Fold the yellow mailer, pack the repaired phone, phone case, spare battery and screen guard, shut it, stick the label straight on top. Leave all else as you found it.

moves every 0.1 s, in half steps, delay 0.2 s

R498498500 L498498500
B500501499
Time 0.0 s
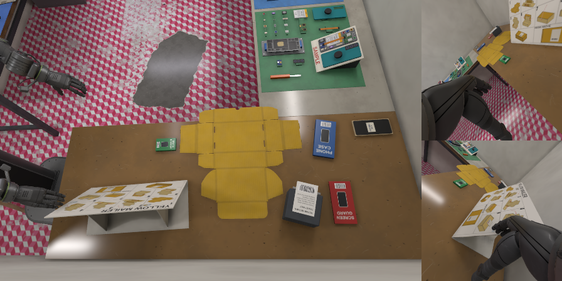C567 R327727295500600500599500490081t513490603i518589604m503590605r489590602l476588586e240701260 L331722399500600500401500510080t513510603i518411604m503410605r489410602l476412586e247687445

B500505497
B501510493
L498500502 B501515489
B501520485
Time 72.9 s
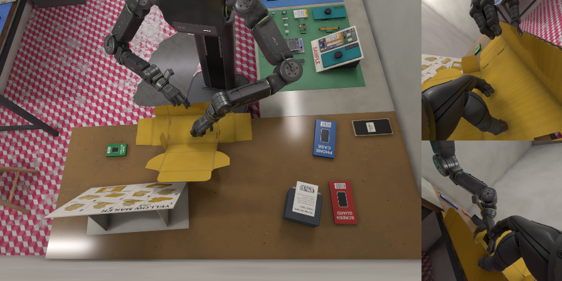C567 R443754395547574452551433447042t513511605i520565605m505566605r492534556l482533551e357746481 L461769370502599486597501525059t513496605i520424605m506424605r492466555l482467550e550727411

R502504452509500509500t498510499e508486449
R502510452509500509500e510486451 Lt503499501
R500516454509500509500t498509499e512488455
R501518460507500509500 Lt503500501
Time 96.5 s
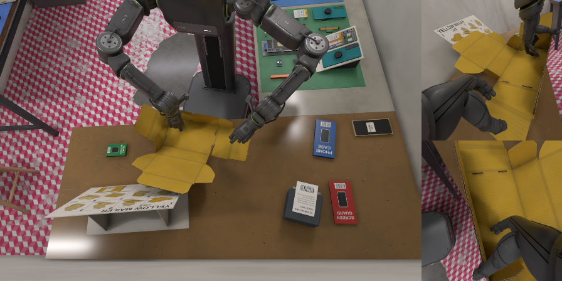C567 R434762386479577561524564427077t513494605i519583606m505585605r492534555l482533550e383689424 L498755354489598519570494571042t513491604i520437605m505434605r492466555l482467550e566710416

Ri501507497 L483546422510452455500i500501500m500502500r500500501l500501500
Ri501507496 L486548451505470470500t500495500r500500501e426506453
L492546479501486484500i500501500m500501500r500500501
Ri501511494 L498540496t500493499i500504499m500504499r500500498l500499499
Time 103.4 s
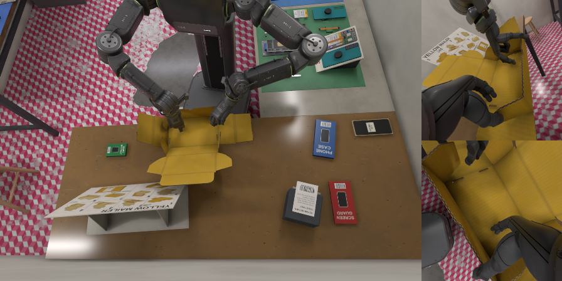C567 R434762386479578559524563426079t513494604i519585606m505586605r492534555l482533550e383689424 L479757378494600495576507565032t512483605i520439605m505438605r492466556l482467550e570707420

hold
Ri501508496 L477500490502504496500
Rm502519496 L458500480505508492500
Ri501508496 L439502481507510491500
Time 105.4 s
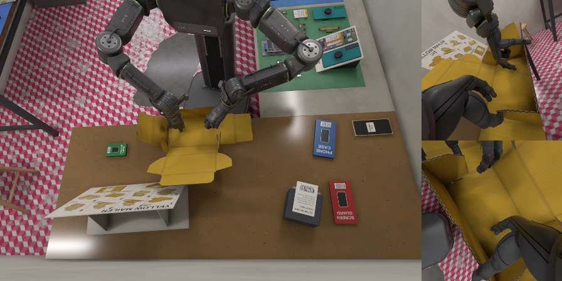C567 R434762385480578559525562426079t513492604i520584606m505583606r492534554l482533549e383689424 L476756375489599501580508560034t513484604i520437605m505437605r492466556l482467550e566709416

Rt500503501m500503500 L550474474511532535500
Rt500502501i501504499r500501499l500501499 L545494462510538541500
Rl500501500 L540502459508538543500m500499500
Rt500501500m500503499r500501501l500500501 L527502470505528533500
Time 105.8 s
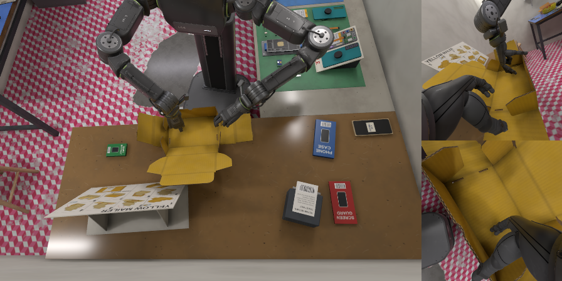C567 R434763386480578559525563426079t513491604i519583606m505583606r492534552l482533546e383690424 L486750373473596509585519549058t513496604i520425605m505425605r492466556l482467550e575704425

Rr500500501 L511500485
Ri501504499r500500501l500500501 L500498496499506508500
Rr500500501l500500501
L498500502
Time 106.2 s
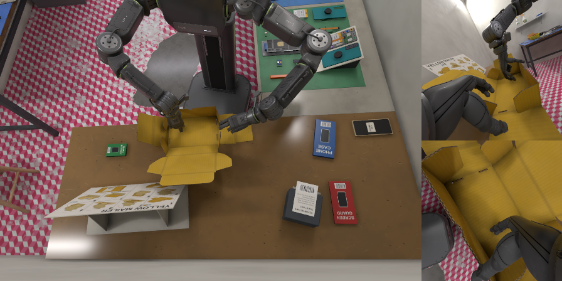C567 R434763385480578559525563426079t513491604i519582607m505584605r492534552l482533547e383690424 L490750369459590517587533537060t513497604i520424605m505425605r492466556l482467550e574708425

Rr500500501l500500501
hold
Lt503499501i500497500m500499500
Lt522486500i502484497m500490501r500501505l500501501
Lt541464491i504472491m500470497r498492529l500500513
Lt541443475i507461477m500457487r494457545l492481535
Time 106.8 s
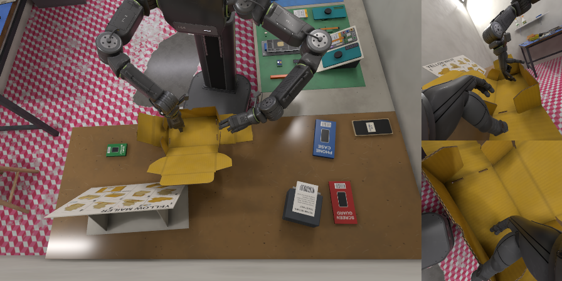C567 R434763386480578559525562426079t513491604i519582606m505584605r492534554l482533548e383690424 L490750369459590517587533537060t513497605i520424605m505424605r492466556l482467550e574708425

Lt523444469i506473481m499460480r489414520l480445529
Lt505462475i504484486m499473480r491422496l477434506
Lt500485489i502493491r496455480l484452487
Lt496494497m500495494r499484485
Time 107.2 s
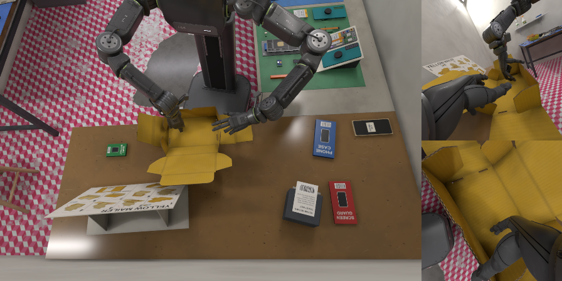C567 R434763386480578559525562426079t513491604i519582606m505584605r492534554l482533548e383690424 L490750369459590517587533536049t562445585i527385587m505381595r485424603l475447586e574708425

Ll498492491
Lt497497499
Rt499500500 L485506491503508508500
Rr500499501 L460516474506520521500t500499499e452538456
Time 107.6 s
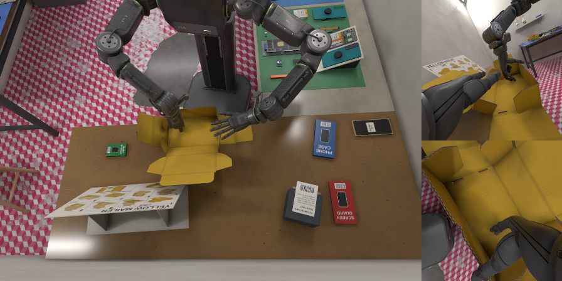C567 R434763386480578559525562426079t513491604i519582606m505584605r492534554l482533548e383690424 L490750369459590517587533536041t558428574i528380581m505368583r481377581l459399572e574708425

L443538463507530531500
L439562461507532533500
Ri500504499 L450570470506524527500
L469560485
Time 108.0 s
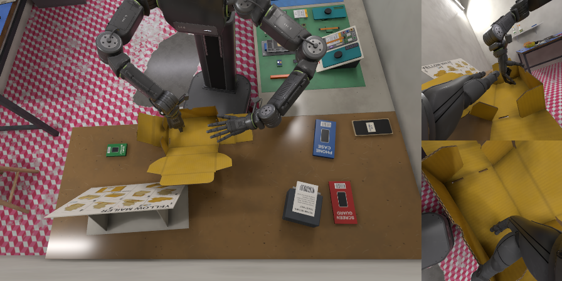C567 R434763386480578559525562426080t513490603i519582606m505584605r492534554l482533548e383690424 L484753365451584525586542528040t558426573i528380581m505368582r481377580l458396569e564716417

L486544495
L496534502
L497522510
L494506524e511512515
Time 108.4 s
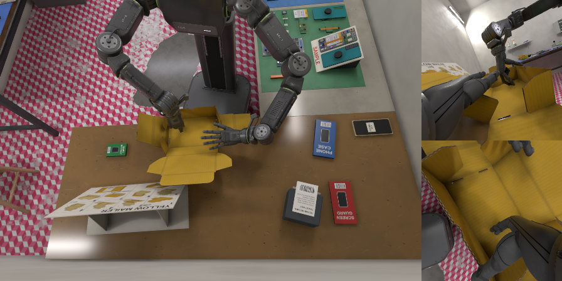C567 R434763385480578559525562426080t513490603i519582607m505584605r492533554l482533548e383689424 L479762362446578530584550522040t558426573i528380581m505368582r481377580l458396569e557723414

L493494538e522504520
L494490548
L494492552r500499498
L491498553
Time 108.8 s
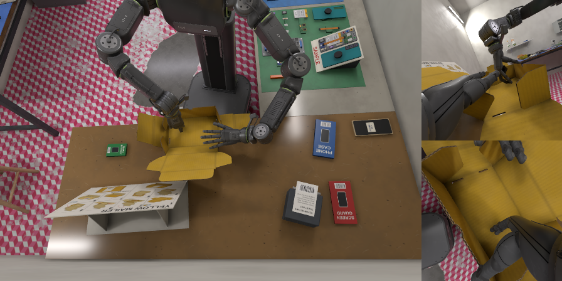C567 R434763385480578559525562426081t513490603i519582607m505584605r492533554l482533548e383690424 L479764365446578530584550522040t558426573i528380581m505368582r481377580l458396569e558725416

L492502551
L492508551
L492512541498502500500r500498497l501500501
L494514526492502499500
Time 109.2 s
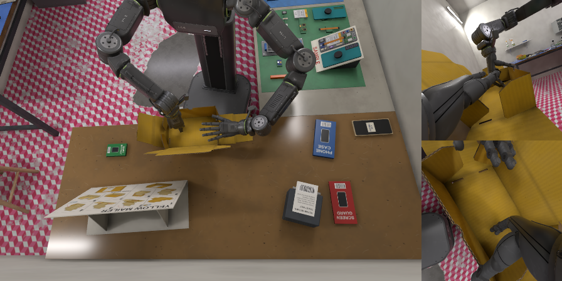C567 R434763386480578559525562426081t513490603i519582606m505584605r492533554l482533548e383690424 L478764373446579530584549522040t558426573i528380581m505368582r481378581l458396568e563724420

L495512508486502501500
L498512500484500501500
L498512496488500499500
L498512498l500501502
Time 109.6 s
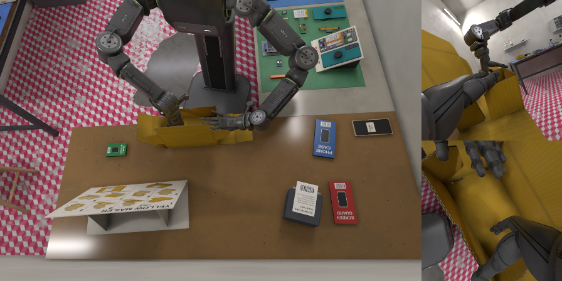C567 R434763386480578559525562426081t513490603i519582606m505584605r492533554l482533548e383690424 L477766378446580526584551518040t558426573i528380581m505368582r481378581l459395568e566724423

R495486514t500506502i501502500m500500501e502486500 L498512500500500500500
R494438520t500511503i501500500m500497501r500501498l501500499e495448508 L498510502502500500500l499501502
R488392521498494498500t500517503i500493501m500492500r500500497l501500498e472426522 L498510502t500502502
R481364512487484487500 Lt501503503
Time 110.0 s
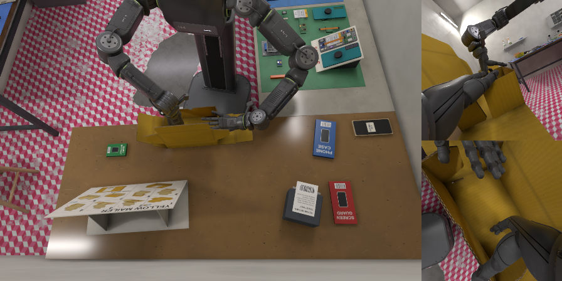C567 R434762387480577560525563427079t513493604i520584606m505585606r492533554l482533548e383687425 L477766377446581522584551517038t557425571i528380581m505368582r481378581l460396569e566725423

R469374505474472476500t500495499i500503499m500500499r500500503l500499503 Ll498501501
R456404500463462467500t500496498i500501498m500497500 Lt501504504
R446432497453458460500t500501498i500495499m500495500
R442450497451454458500t500499500i500501500m500497500r499500500l500501500 Lt501504503l499502502
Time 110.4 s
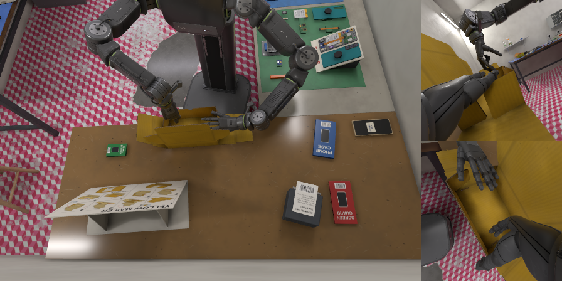C567 R432744388480582554533557425061t513505607i520579607m505578605r492533553l482533547e376678429 L477766377446581522584552517038t557425571i529380581m505368582r481378581l459396568e566725423

R440458495449454457500t500496499i500501500m500499500 Lt501504503
R440460495449452457500t500500499i500498499m500499500 Ll499502502
R452470496459464466500i500498499
R470482497476478480500i500497500r500500501
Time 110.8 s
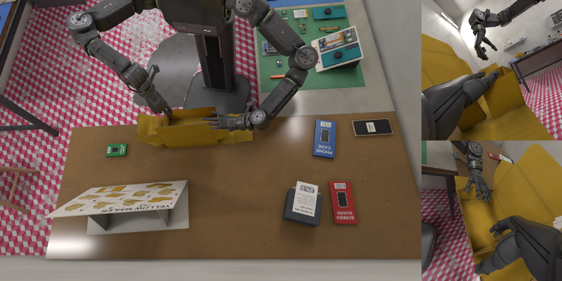C567 R423735386491596526562526426064t513500606i520580606m505575605r491534555l482533550e358680442 L477766377446581522584552517040t557426572i529379581m505368582r481378581l458396569e566725423

Rm500499500
Rt500506500i500495500m500496499r500500499
Rt500501500i500501500m501500500r501500500l500499501
R500500502500500500500t500506500i500498500m500498500r500500499l500499500
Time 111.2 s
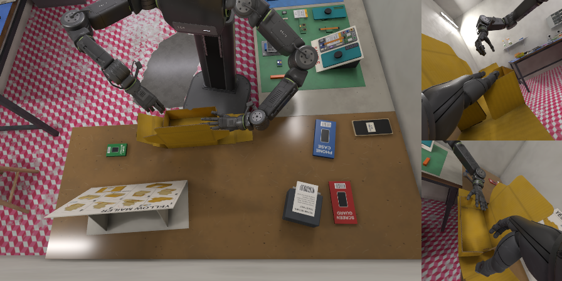C567 R417731385503600508576503435059t513503604i520576606m505574605r491534556l482533550e349685451 L477766377446581523584551517040t557426573i529379581m505368582r481378581l458396569e566725423

Rt499500500i500499500m500502501r500500501
Rm500501500 Ll500500501
Rt500498500 L500500502500500500500
hold
hold
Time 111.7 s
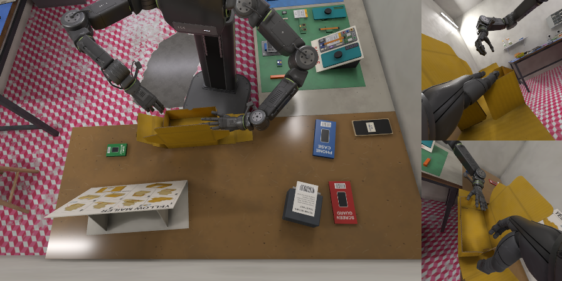C567 R417731385503600508576503435054t512507605i520573605m505573605r492534556l482532550e349685451 L477766377446581523584551517040t557426573i529379581m505368582r481378581l458396569e566724423

Lt501501502
Lt502501501
R498498502498498498500 Ll499500499
R480488498483486486500 L500508502502500500500
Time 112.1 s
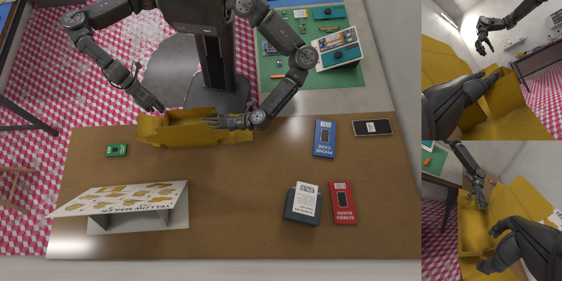C567 R417731385503600508576503435055t513506604i520573605m505573605r492534556l482532550e349685451 L477766377446581522584552516041t558428574i529379581m505368582r481378581l459397570e566724423

R458478494466470473500 L500514504t501501500
R431482488455458464500 L498514504504500498500l499499498
R407496482451452462500 L498514504l499499497
R384522472453452468500 Lt500501501l499499497
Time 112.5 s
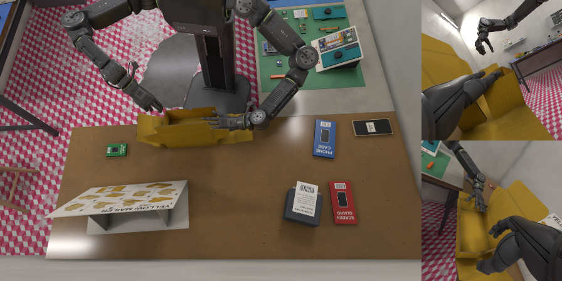C567 R415729384509600501580494441055t513506604i520573605m505573605r492534556l482532550e346688455 L477766377446581522584552516042t560428574i529379580m505368582r481377581l459397570e566724423

R369544465456458472500 Ll499499497
R358562466466468479500e505562506 Lt499501501l498499497
R362570472475480486500
R397554483 Ll498500498
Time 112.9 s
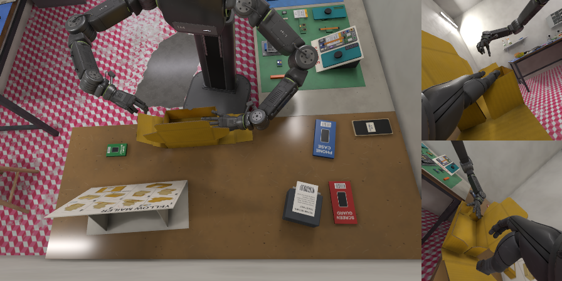C567 R399731379530593481588465469055t513506604i520573605m505573605r492534556l482532550e342701462 L477766377446581522584551517040t559427572i529379580m505368582r481377581l459396569e566725423

R442532493494496497500 Lt500502503l498500498
Ll498500497
Ll498500497
Lt501503502l498499497
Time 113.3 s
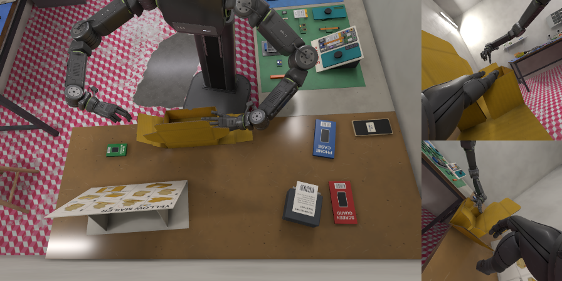C567 R381740375539588474588456481055t513506604i520573605m505573605r492534556l482532550e344708462 L477766377446581522584551517039t557425572i529378580m505368582r481377580l459395568e566725423

Ll498500497
Ri500501500 Ll498500497
Rt500496500i500505500m500502500r500500502l500500501 Lt502504503l498500497
Rt500491500i499510500m499507500r500499517l501498511 Ll498500497
